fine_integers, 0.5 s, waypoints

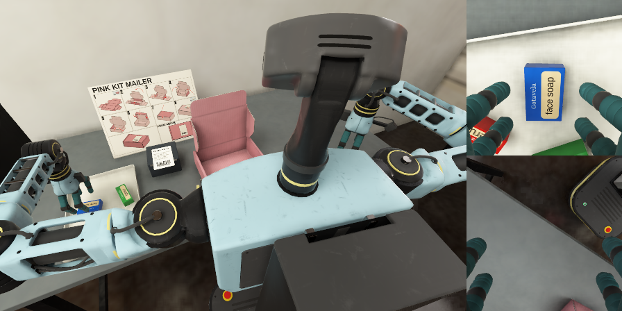R 289 -328 201, 0 -1 -100, -71 71 0, 102, tips 19 -59 131, 19 59 131, -19 58 131, -19 -59 131. L 373 559 63, 0 0 -100, 100 2 0, 60, tips 19 38 131, 19 -38 131, -19 -38 131, -19 37 131. Base. Camera -160 160 701, 69 -16 -70, -22 -97 0
28904,-32795,20064,12043,-28968,111,10202,1858,-5901,13122,1857,5921,13117,-1857,5833,13100,-1857,-5862,13092,37280,55864,6264,21946,22478,43,5984,1858,3836,13064,1857,-3768,13070,-1857,-3779,13089,-1857,3745,13065,0,0,0

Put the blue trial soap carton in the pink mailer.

28899,-32795,20063,12046,-28979,90,10184,1854,-5852,13096,1857,5834,13076,-1857,5840,13093,-1857,-5852,13088,37150,55564,1792,21921,22459,46,6080,1859,3876,13063,1857,-3857,13064,-1857,-3867,13087,-1857,3832,13063,-1,-23,-5
